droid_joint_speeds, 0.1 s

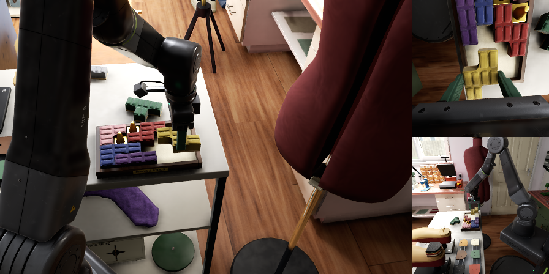R joints -20 38 98 0 44 -119, 496 89 87, 0 0 -100, 65 76 0, 64. Torso joints 452. Base. Camera -17 -338 798, 57 38 -73, 62 -78 7

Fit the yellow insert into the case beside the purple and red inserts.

[-0.01, 0.04, 0.02, 0.00, -0.05, 0.01, 0.42, 0.000, 0.000, 0.000, 0.00]
